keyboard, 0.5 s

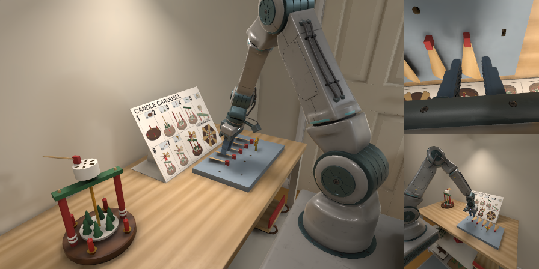R 88 450 888, -22 97 14, -55 0 -84, 26. Base. Camera 544, 0 40 92, 100 1 0

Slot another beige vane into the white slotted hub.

> d2 f17 w2 e1
